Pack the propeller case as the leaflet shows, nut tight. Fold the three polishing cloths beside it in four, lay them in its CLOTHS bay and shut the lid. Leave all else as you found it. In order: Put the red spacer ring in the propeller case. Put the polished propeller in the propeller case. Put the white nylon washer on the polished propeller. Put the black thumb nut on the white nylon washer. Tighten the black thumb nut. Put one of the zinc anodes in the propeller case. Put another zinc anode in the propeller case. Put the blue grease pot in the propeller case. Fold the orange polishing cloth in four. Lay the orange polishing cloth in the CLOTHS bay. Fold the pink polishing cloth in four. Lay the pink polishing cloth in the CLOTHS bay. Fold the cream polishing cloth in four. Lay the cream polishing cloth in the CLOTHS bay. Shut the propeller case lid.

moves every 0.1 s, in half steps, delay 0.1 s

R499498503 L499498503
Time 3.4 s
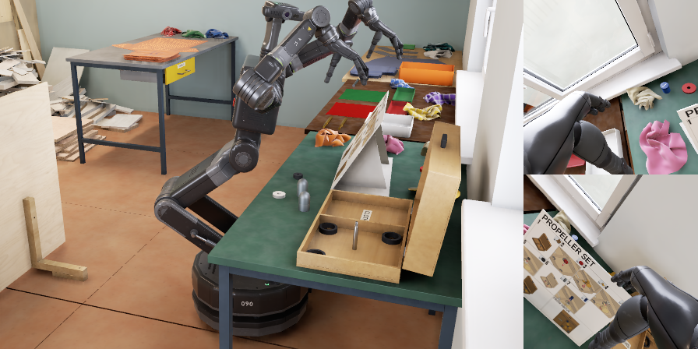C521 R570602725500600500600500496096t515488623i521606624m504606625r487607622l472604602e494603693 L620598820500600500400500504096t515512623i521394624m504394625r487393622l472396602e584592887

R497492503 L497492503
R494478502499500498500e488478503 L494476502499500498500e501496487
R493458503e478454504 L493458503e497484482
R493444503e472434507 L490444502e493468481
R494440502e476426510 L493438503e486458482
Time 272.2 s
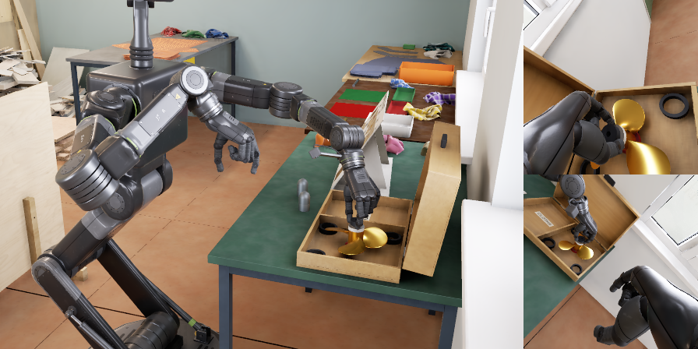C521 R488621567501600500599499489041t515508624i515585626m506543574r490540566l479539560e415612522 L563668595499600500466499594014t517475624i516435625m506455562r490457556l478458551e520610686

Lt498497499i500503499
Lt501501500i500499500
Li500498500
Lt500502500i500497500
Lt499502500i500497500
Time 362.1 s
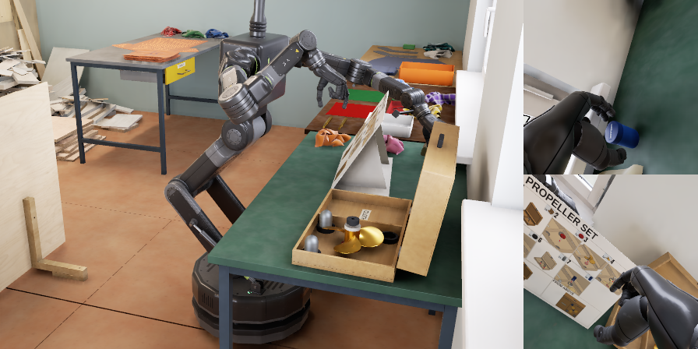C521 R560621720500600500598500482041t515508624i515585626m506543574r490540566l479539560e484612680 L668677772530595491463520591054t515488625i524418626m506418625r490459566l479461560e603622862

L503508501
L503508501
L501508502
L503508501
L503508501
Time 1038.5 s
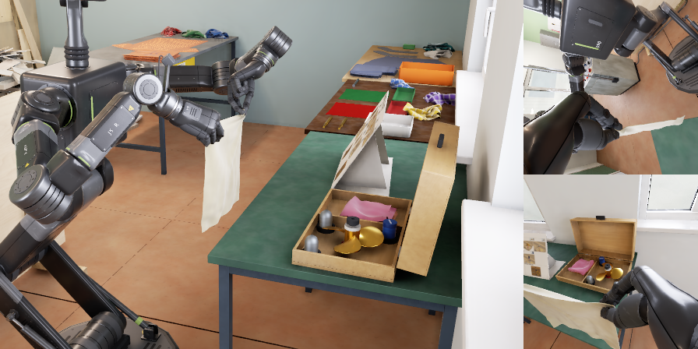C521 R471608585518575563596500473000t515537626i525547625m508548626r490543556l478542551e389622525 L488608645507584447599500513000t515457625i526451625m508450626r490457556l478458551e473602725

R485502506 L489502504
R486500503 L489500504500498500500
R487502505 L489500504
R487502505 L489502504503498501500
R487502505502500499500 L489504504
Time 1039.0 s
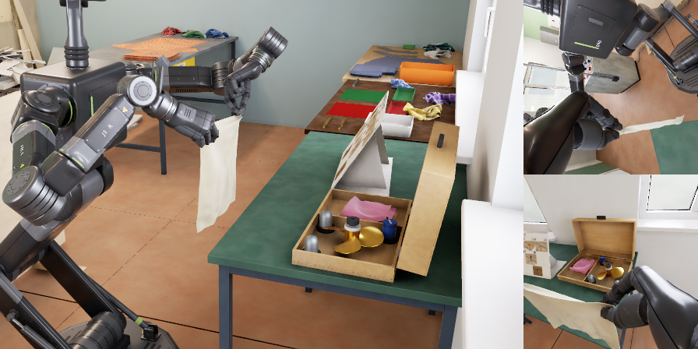C521 R468609586518575564596499473000t515537626i525547625m508548626r490543556l478542551e386622524 L486609645508584447599500515000t515457625i526451625m508450626r490457556l478458551e472603727

R489502504 L489504504
R489504504 L491506504
R491506504 L491506504
R491508504e485496495 L491508506
R491508504 L491506506
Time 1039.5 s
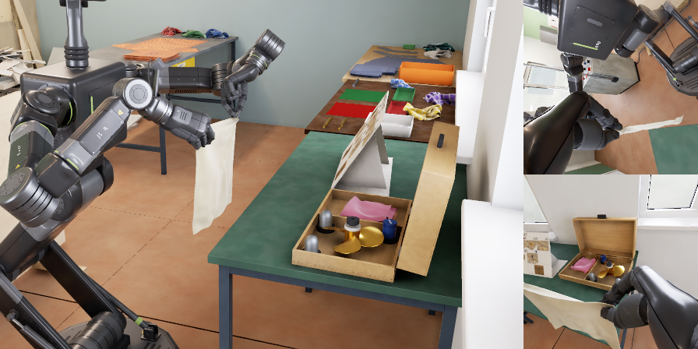C521 R466611587519574565596499473000t515537626i525547625m508548626r490543556l478542551e383623524 L484611646508585448599500515000t515457625i526451625m508450626r490457556l478458551e472604728

R491508504 L491508506
R491506504 L489508504
R491506504 L491508504e496500512
R491508504 L491506504
R491508504 L491506504
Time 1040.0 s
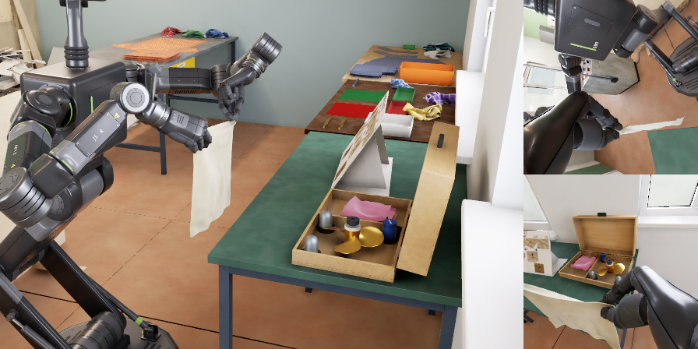C521 R464613588519574565596499473000t515537626i525547625m508548626r490543556l478542551e380623523 L482613646508585448599500515000t515457625i526451625m508450626r490457556l478458551e471606730

R489506504 L489508504
R489506504 L491508506500498500500
R491508504 L491508506
R491508504 L491508506
R491506504 L491508504
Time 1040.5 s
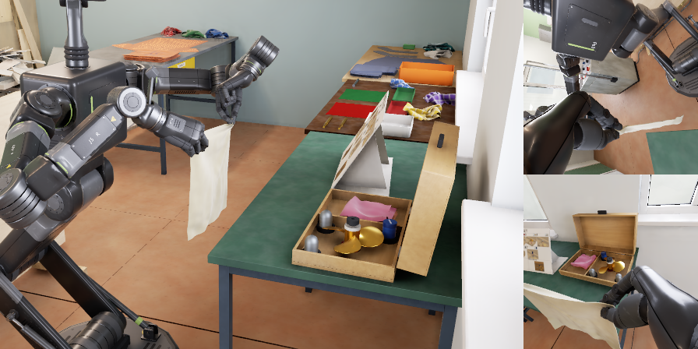C521 R462616588519574564596499473000t515537626i525547625m508548626r490543556l478542551e377623522 L480615647508585448599500516000t515457625i526451625m508450626r490457556l478458551e470607733

R490506502 L491508504
R492506501 L491508504
R491508504 L491508506
R493510505 L493508505
R494510502 L495508504
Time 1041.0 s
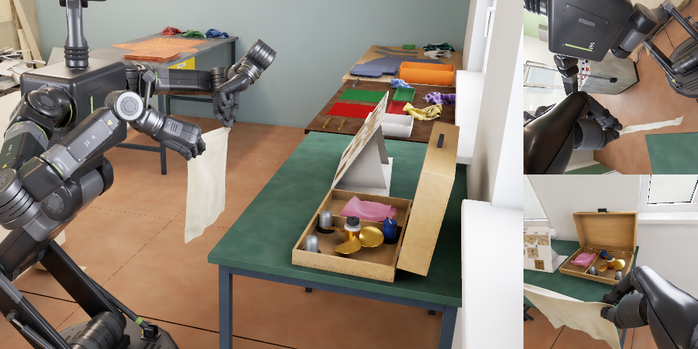C521 R460618589519574565596499473000t515537626i525547625m508548626r490543556l478542551e374623522 L478618648508585448599500516000t515457625i526451625m508450626r490457556l478458551e470609734

R498510501 L497510503
R498510501 L498510501
R496510501 L498512501
R496510501 L496510501
R496510501 L497510503
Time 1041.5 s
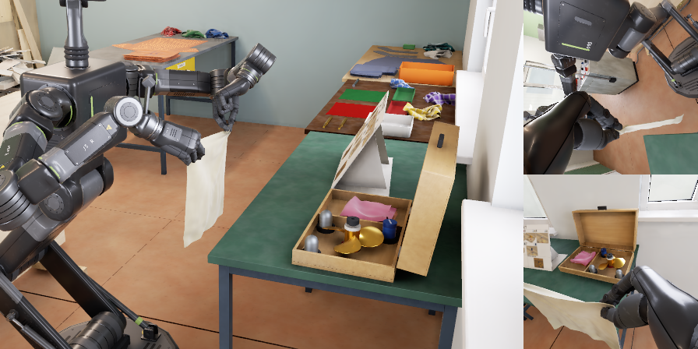C521 R460621589519574565596499473000t515537626i525547625m508548626r490543556l478542551e372624522 L478621647508585448599500516000t515457625i526451625m508450626r490457556l478458551e469610735

R496510501 L497510503
R498510501 L497510503
R499510503 L497510503
R499510503 L499510503
R497510503 L499512503
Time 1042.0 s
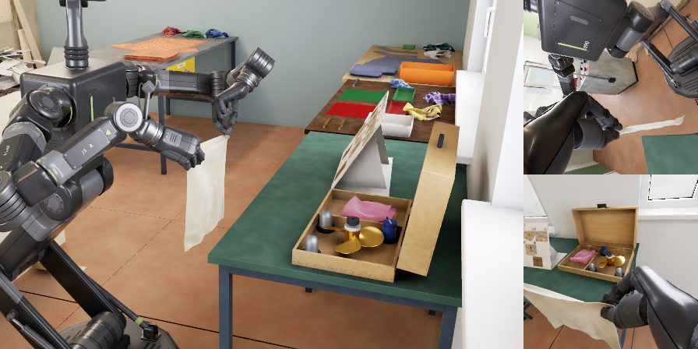C521 R460625589519574565596499473000t515537626i525547625m508548626r490543556l478542551e370625522 L477624648508585448599500516000t515457625i526451625m508450626r490457556l478458551e469612736

R496510501 L497512503
R496510501 L497510503
R496510501 L497510503
R496510501 L499510503
R498510501 L499510503
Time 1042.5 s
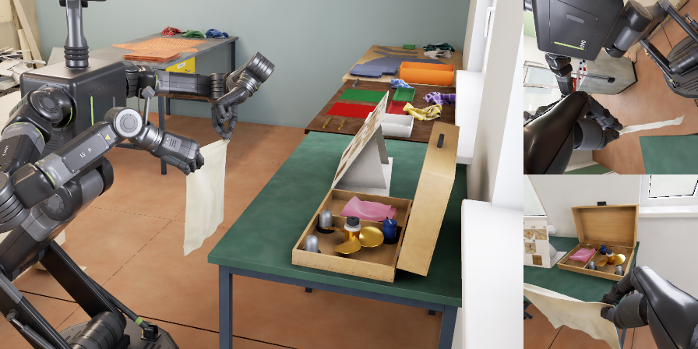C521 R459628589519574565596499473000t515537626i525547625m508548626r490543556l478542551e368625522 L477627648508585448599500516000t515457625i526451625m508450626r490457556l478458551e468614736

R498510501 L496510501
R498510501 L496510501
R496510501 L497510503
R496510501 L499510503
R498510501 L497512503
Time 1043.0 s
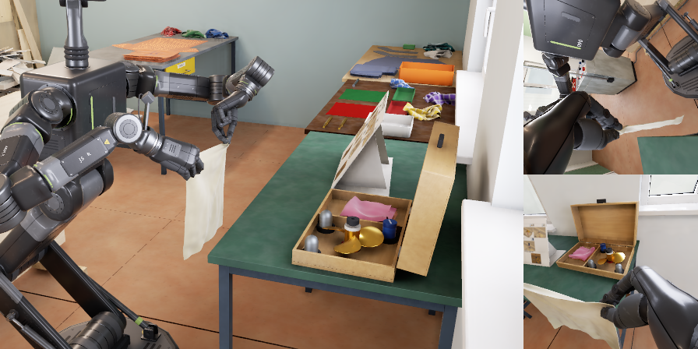C521 R459631589519574565596499473000t515537626i525547625m508548626r490543556l478542551e367626522 L477630648508585448599500516000t515457625i526451625m508450626r490457556l478458551e468615737

R498510501 L497512503
R499510503 L497510503
R497510503 L499510503
R496510501 L498510501
R496510501 L498510501e498498505
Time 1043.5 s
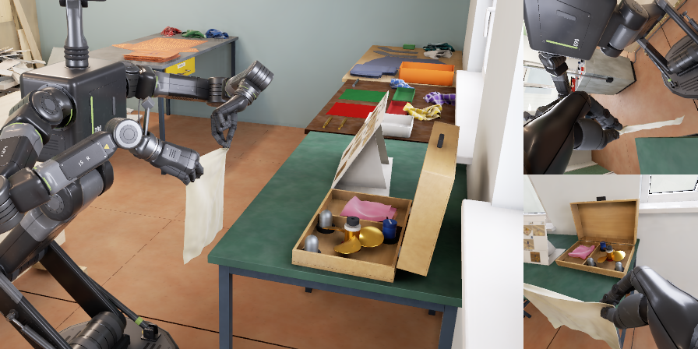C521 R459634589519574565596499473000t515537626i525547625m508548626r490543556l478542551e365627522 L477634648508585448599500516000t515457625i526451625m508450626r490457556l478458551e467617738

R498508501 L496510501
R498510501 L497510503
R498510501 L497512503
R497510503 L499510503
R499508503 L499508503
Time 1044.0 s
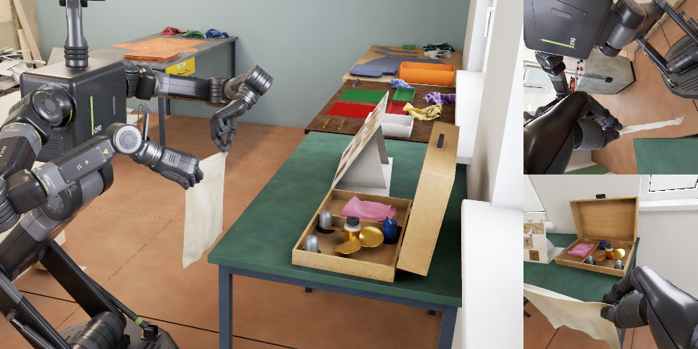C521 R459637589519574565596499473000t515537626i525547625m508548626r490543556l478542551e364627522 L476637648508585448599500516000t515457625i526451625m508450626r490457556l478458551e466618739

R498504501
hold
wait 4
L501498502
hold
hold
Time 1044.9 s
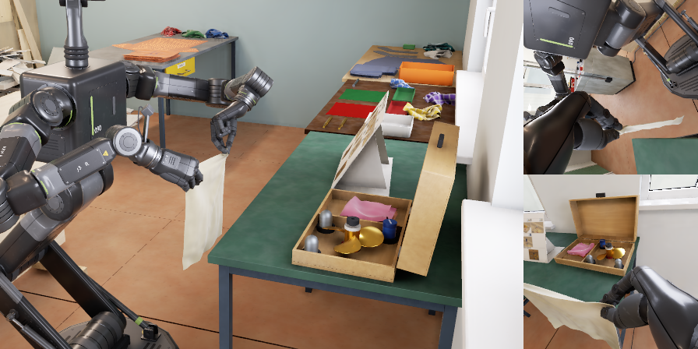C521 R459638589519574565596499473000t515537626i525547625m508548626r490543556l478542551e363627522 L476638648508585448599500516000t515457625i526451625m508450626r490457556l478458551e466618739

hold
R499500503 L498500501
R501504502 L500506500
R503508501 L503510501
R502510499 L503510501
R502510499 L503510501
R502510499 L502510499
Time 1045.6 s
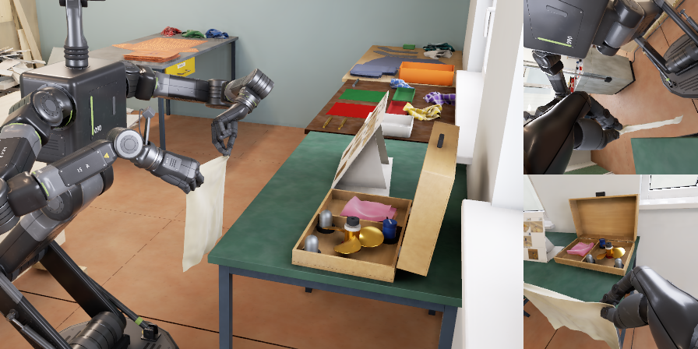C521 R459640589519574565596499473000t515537626i525547625m508548626r490543556l478542551e363628523 L477639648508585448599500516000t515457625i526451625m508450626r490457556l478458551e466619739

R503510501500498500500 L503510501
R503510501 L501510502
R503510501 L501510502
R502508499 L503510501
R502508499 L503510501499500498500
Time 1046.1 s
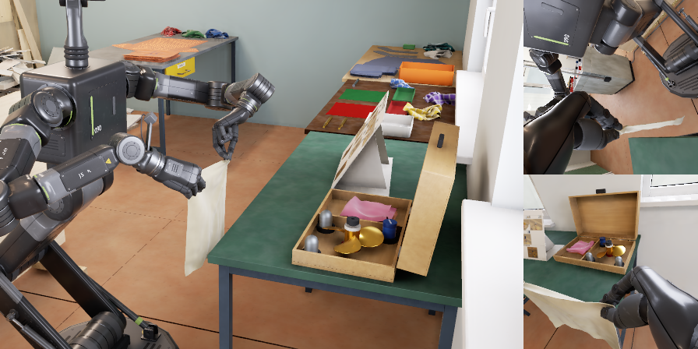C521 R460643589518574565596500474000t515537626i525547625m508548626r490543556l478542551e363629523 L478642648508585448599500516000t515457625i526451625m508450626r490457556l478458551e466621738

R502510499 L502510499
R503510501 L502510499
R503510501499500503500 L503510501
R503510501 L503510501
R504508499 L504508500
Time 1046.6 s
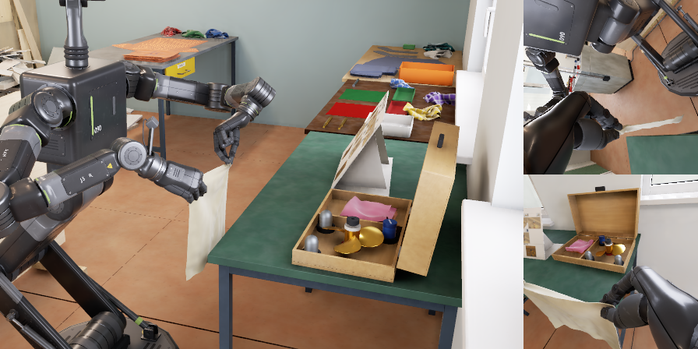C521 R461646588518574565596500474000t515537626i525547625m508548626r490543556l478542551e363631524 L479645647509585448599499516000t515457625i526451625m508450626r490457556l478458551e466622738

R506504500 L506506500
R508502499501500502500 L508504499
R510502498 L510504498
R510504498501500502500 L510504498499500498500
R510504498501500502500 L510504498
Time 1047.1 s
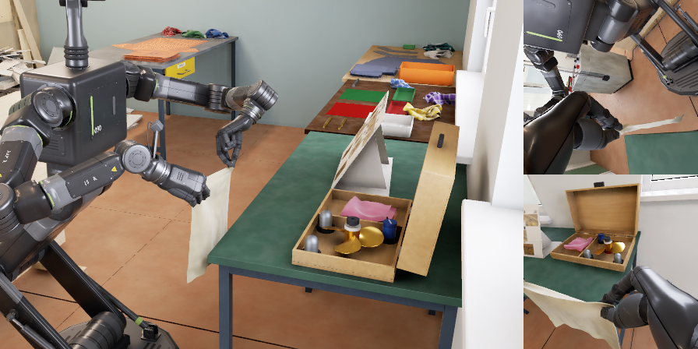C521 R463648588516574565596502474000t515537626i525547625m508548626r490543556l478542551e365632524 L481647646509585448599500516000t515457625i526451625m508450626r490457556l478458551e466623737

R510504498501500504500 L508504499
R508504499 L508504499
R508504499 L508504499
R509504496499502503500 L508504499499500498500
R510502498 L508504499
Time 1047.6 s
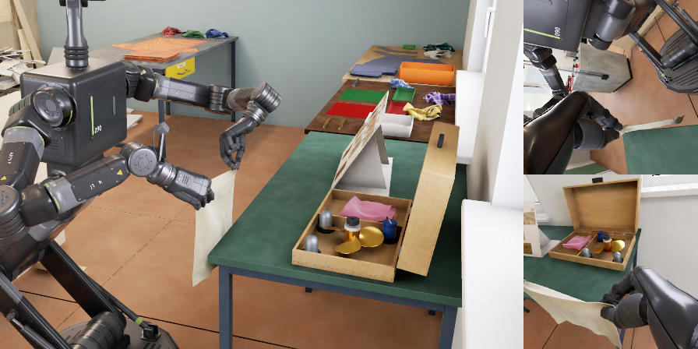C521 R465649587515574565596504474000t515537626i525547625m508548626r490543556l478542551e368634525 L483649646509585448599499516000t515457625i526451625m508450626r490457556l478458551e466623735

R508502499501500502500 L508504499
R508504499501500502500 L509504501
R510504498501500502500 L509504501
R510504498501500502500 L510504498499500498500
R508504499501500504500 L510504498
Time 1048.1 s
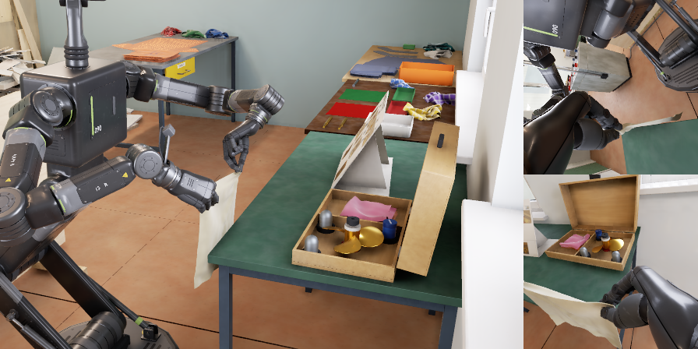C521 R468651586514574566596506473000t515537626i525547625m508548626r490543556l478542551e370635526 L486650645510584447599498516000t515457625i526451625m508450626r490457556l478458551e467624734

R508502499 L508504499
R508502499 L508504499
R509502496499500503500 L508504499
R510504498 L508502499499500498500
R508504499501500502500 L508502499
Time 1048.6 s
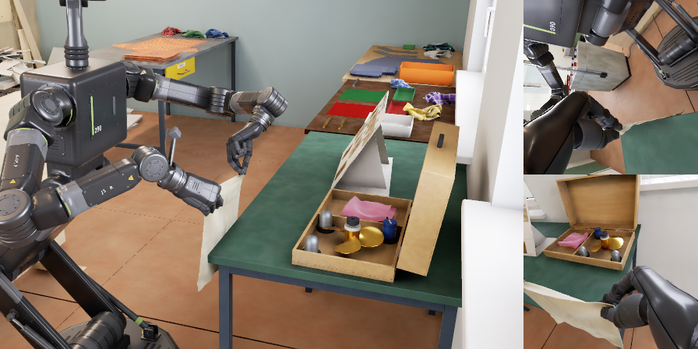C521 R471652586512574566596509473000t515537626i525547625m508548626r490543556l478542551e373636527 L489652644510584447599498516000t515457625i526451625m508450626r490457556l478458551e467624732

R508504499501500502500 L508502499
R508502499501500502500 L508504499
R510502498501500502500 L508504499e503494497
R510504498501500502500 L508504499499500498500
R508504499501500504500 L509502501
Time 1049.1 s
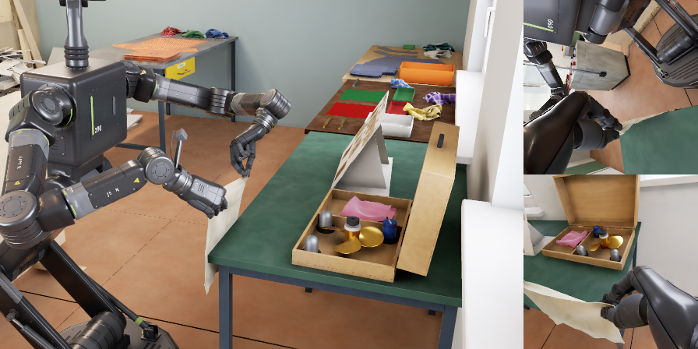C521 R473653585510574567596510474000t515537626i525547625m508548626r490543556l478542551e375638528 L491653644511584447599497516000t515457625i526451625m508450626r490457556l478458551e468624731

R508504499 L508504499
R507504497 L508504499
R510504498499500503500 L508504499
R510502498 L508504499499500498500
R510502498501500502500 L508504499
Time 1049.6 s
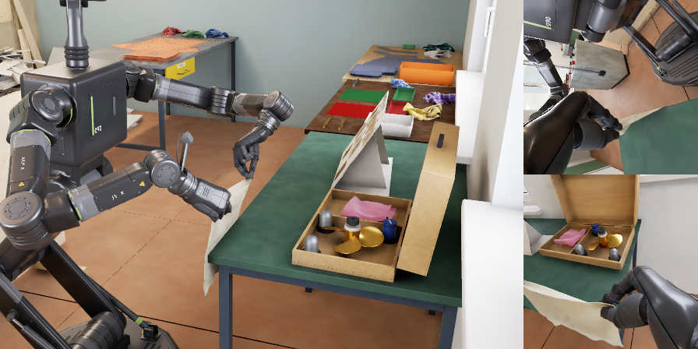C521 R476655584509574567596513474000t515537626i525547625m508548626r490543556l478542551e378639529 L493655643511584447599497516000t515457625i526451625m508450626r490457556l478458551e468624729

R508504499501500502500 L510504498
R508504499 L508504499
R508504499501500502500 L508504499
R508504499501500504500 L508504499
R510502498 L510504498499500498500
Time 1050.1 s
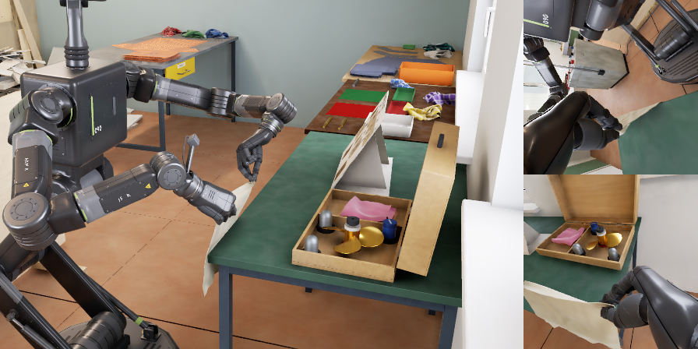C521 R479657584507573567595515474000t515537626i525547625m508548626r490543556l478542551e381639530 L496656642512583446599496516000t515457625i526451625m508450626r490457556l478458551e469624727

R510500498 L510502498
R510500498501500502500 L511502500499498498500
R510502498 L508500499499498498500
R510500498500500504500 L508500499
R510500498 L510500498499500498500
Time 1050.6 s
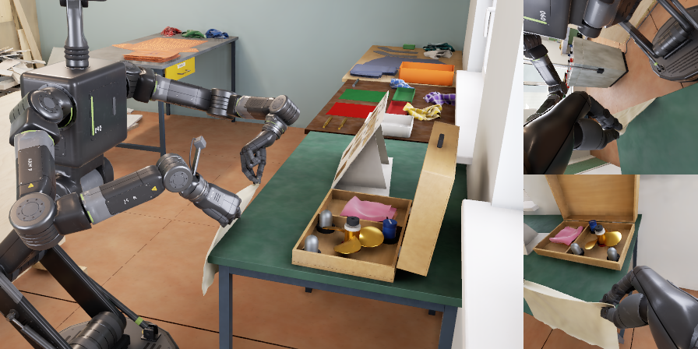C521 R482658583505573568595518474000t515537626i525547625m508548626r490543556l478542551e383640531 L499658641513583446599495517000t515457625i526451625m508450626r490457556l478458551e469624726

R510500498 L510500498499498498500
R510502498501500502500 L510500498499498496500
R510500498501500504500 L510500498
R510498498 L511500500
R512500497501500502500 L509500501501498497500
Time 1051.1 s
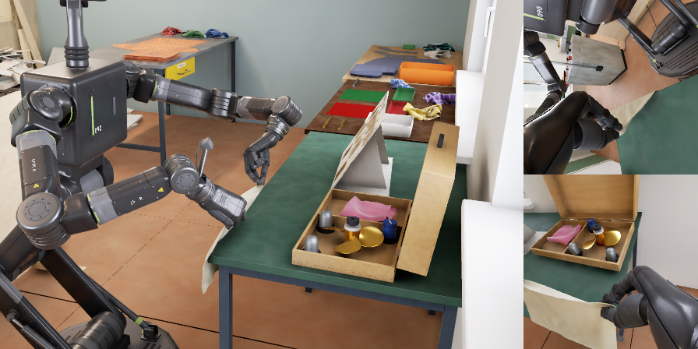C521 R484658582503573569594521474000t515537625i525547625m508548626r490543556l478542551e387640532 L502658640515582446598493517000t515457625i526451625m508450626r490457556l478458551e469624724

R512500497501500502500 L508500499
R510500498501502504500 L510500498499498498500
R510498498 L510500498
R510498498499500503500 L510500498499498496500
R510498498499500503500 L510500498
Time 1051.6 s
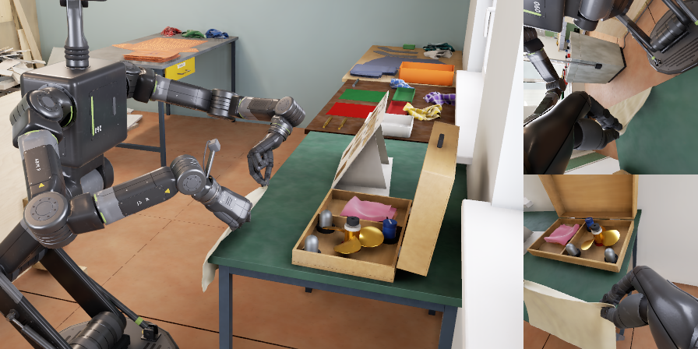C521 R487659581501572569594523474000t515537625i525547625m508548626r490543556l478542551e390640533 L505659640517582446598493519000t515457625i526451625m508450626r490457556l478458551e470624722

R510498498501500502500 L508498499
R510500498501500504500 L508498499499500498500
R510500498 L510500498499498498500
R512500497501500502500 L510500498499498498500
R510500498501500502500 L510500498499498498500
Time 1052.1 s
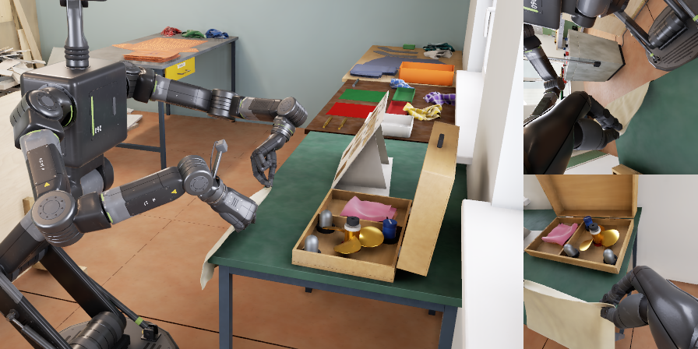C521 R490659580499572570593526474000t515537625i525547625m508548626r490543556l478542551e393640535 L508659639519582445598491520000t515457625i526451625m508450626r490457556l478458551e470624720

R510500498 L510500498
R510500498499500503500 L510500498499498496500
R510500498500500504500 L508500499
R510498498 L509500501
R510498498501500502500 L510500498499498498500
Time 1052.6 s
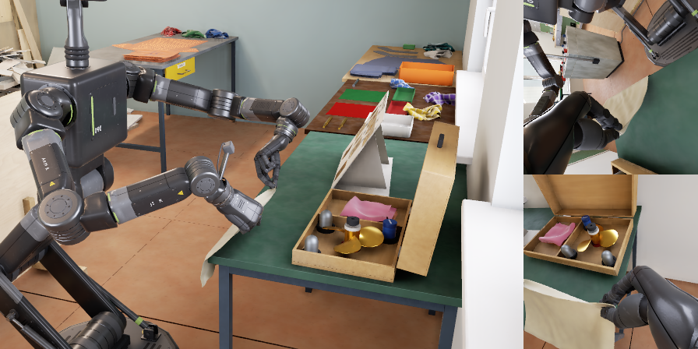C521 R493660579497572570593528475000t515537625i525547625m508548626r490543556l478542551e397639536 L511660638521581445597489521000t515457625i526451625m508450626r490457556l478458551e471623719

R510498498501500502500 L510498498
R510500498501500504500 L508500499
R510500498 L508500499499500498500
R511500496501500502500 L510500498499498496500
R510498498501500502500 L510498498
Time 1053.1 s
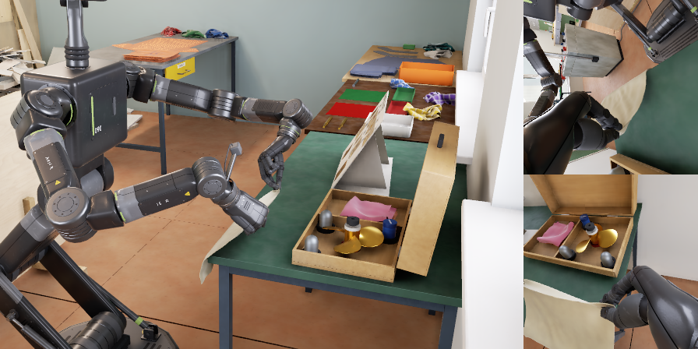C521 R496660579495571571592531475000t515537625i525547625m508548626r490543556l478542551e400639538 L513660637522580445597488522000t515457625i526451625m508450626r490457556l478458551e471623717

R510498498 L510500498
R510498498501500502500 L510500498499498498500
R511500496500502504500 L510500498
R510500498 L508498499
R510500498501500502500 L508498499499500496500
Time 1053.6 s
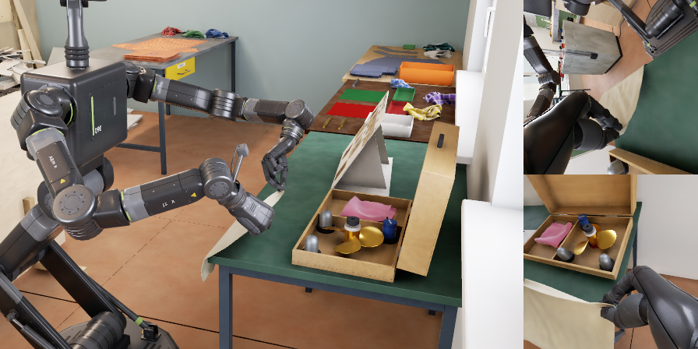C521 R499661578494570571591533475000t515537625i525547625m508548626r490543556l478542551e403638539 L517661636525580445596487524000t515457625i526451625m508450626r490457556l478458551e471623715

R510500498501500502500 L510498498
R510498498501500502500 L510500498499498496500
R510498498501500502500 L510500498
R510500498501500504500 L508500499499498496500
R510500498 L508498499
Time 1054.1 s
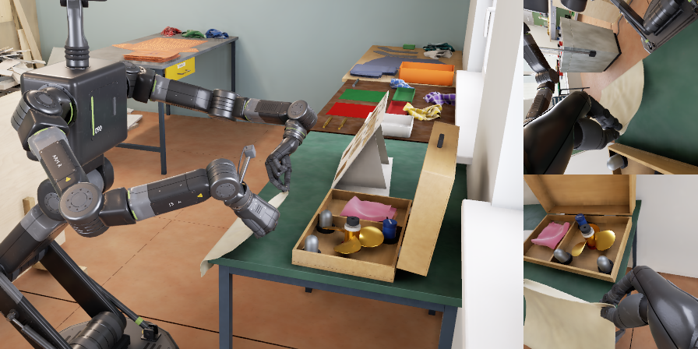C521 R502661577493569572590535475000t515537625i525547625m508548626r490543556l478542551e407637541 L519661635527579444596485525000t515457625i526451625m508450626r490457556l478458551e471622713

R510498498499500503500 L508500499499498496500e504492494
R512498497499500503500 L510498498
R512498497 L511498500499498496500
R510498498501500502500 L510498498499498496500
R510498498501500502500 L508500499500498496500
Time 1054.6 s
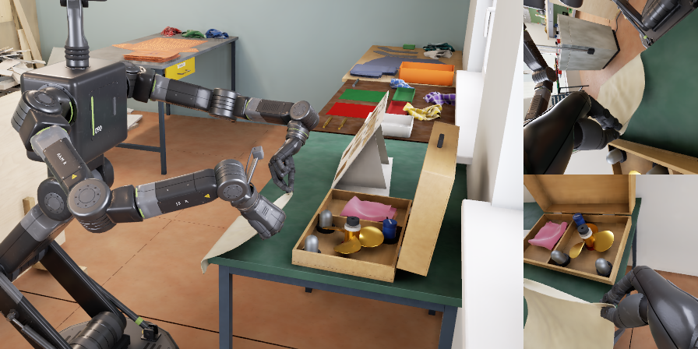C521 R505662576491569572589538475000t515537625i525547625m508548626r490543556l478542551e410636543 L522661635529577444595483526000t515457625i526451625m508450626r490457556l478458551e472621711

R510498498501500502500 L508498499500498496500
R510498498501500502500 L508498499499500496500
R510498498501500502500 L510498498498500494500
R512498497501500502500 L510500498
R512498497 L510498498499498496500
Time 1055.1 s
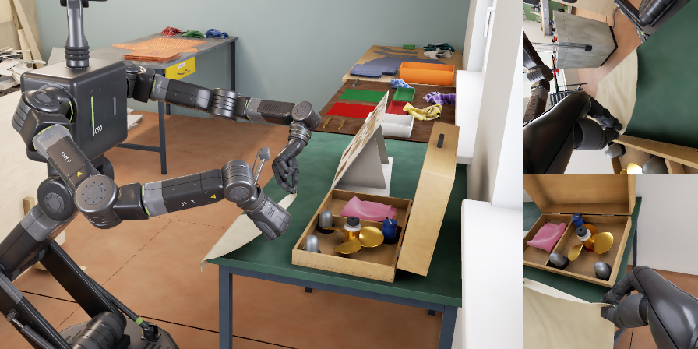C521 R508662575489568572589540476000t515537625i525547625m508548626r490543556l478542551e414634545 L525662634532576443594480527000t515457625i526451625m508450626r490457556l478458551e472620710

R509498496499500503500 L508498499499498496500
R509498496 L508498499498498494500
R510498498501500504500 L508500499
R506498500 L506500500499498496500
R503498501
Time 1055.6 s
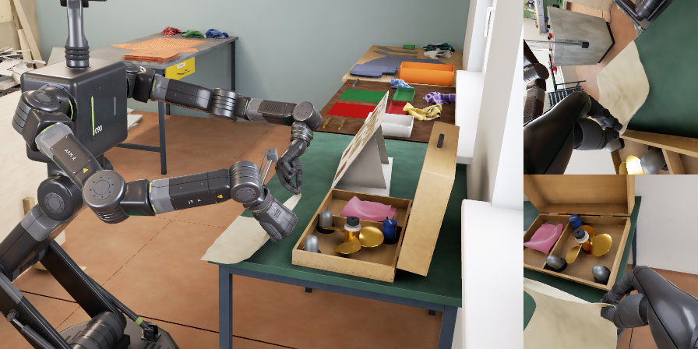C521 R512662574488568573588542476000t515537625i525547625m508548626r490543556l478542551e418632548 L528662633536574443593477528000t515457625i526451625m508450626r490457556l478458551e472620708

hold
hold
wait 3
R500496500 L500496500
R503492497 L502494499
R506490498500502500500 L502492499499500498500
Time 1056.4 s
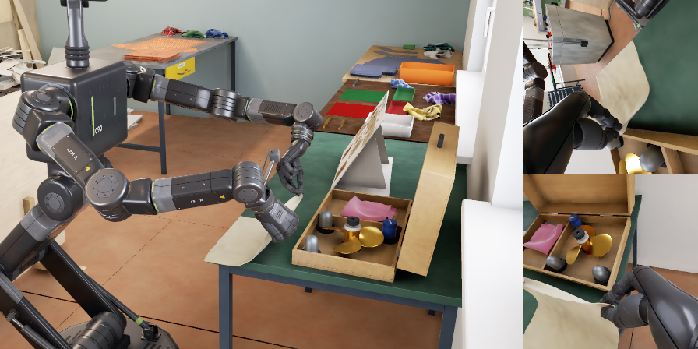C521 R512662574487567573587542476000t515537625i525547625m508548626r490543556l478542551e419632549 L529662633537573443593476529000t515457625i526451625m508450626r490457556l478458551e472620708

R507490497 L500492500499498496500
R506490498 L501492502499498496500
R506488498 L503492501499498496500
R506488498 L503492501499500496500
R507490495 L502492499499500496500
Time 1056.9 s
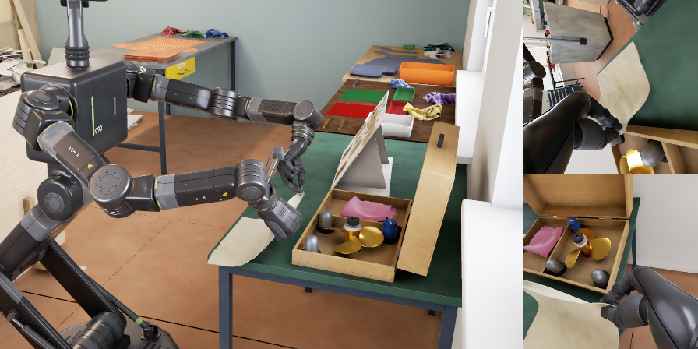C521 R514660573488567573587543476000t515537625i525547625m508548626r490543556l478542551e420630550 L530661632539572443592474530000t515457625i526451625m508450626r490457556l478458551e472620708

R505492496 L501494502
L501496502499498498500
hold
hold
R498496501
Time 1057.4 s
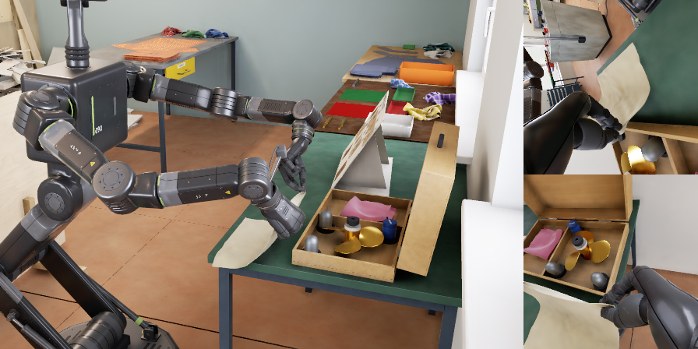C521 R516659573488567573587543476000t515537625i525547625m508548626r490543556l478542551e422628551 L531660632541571442591473531000t515457625i526451625m508450626r490457556l478458551e472620709

hold
R496496501499502498500 L496498501
R494498502498502494500 L494498502500502500500
R490500502496500489500 L491498504
R486500503496500484500 L489500504
R484500504496500484500 L489500504501502502500
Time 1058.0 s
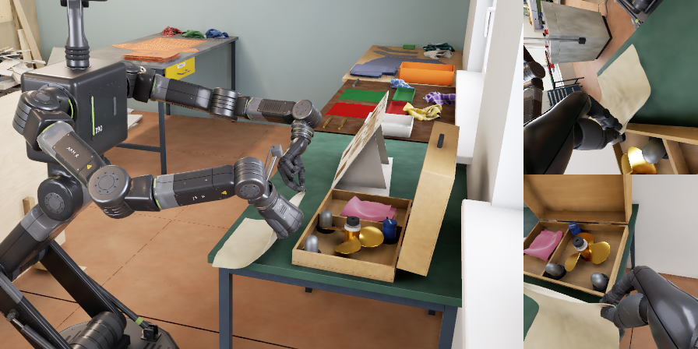C521 R515659573491569572589538474000t515537625i525547625m508548626r490543556l478542551e420630549 L530660632540571442591473530000t515457625i526451625m508450626r490457556l478458551e472620709

R484502504496500484500 L489500504
R484502504495500483500e469518480 L489500504499502503500
R484502504497500482500 L490502506498502501500
R483500507497500482500 L489502504500504500500
R485502506497500482500 L489502504
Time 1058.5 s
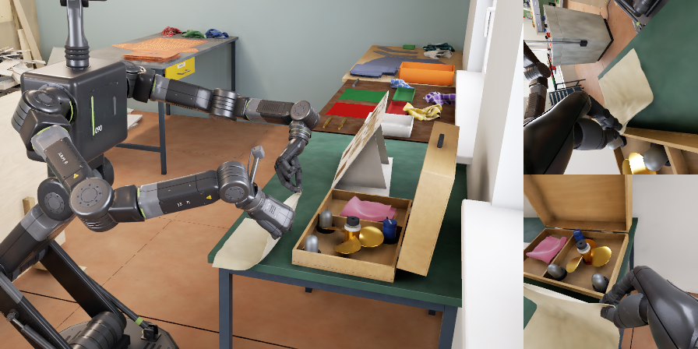C521 R512660574502572569593523473000t515537625i525547625m508548626r490543556l478542551e411635544 L528661633538571441592474529000t515457625i526451625m508450626r490457556l478458551e472621711

R485502506495500483500 L489502504501502502500
R484502504496500484500 L490500506499502503500
R484500504496500484500 L489500504
R484502504497500482500 L487500505500502500500
R485502506495500483500 L489500504501504502500
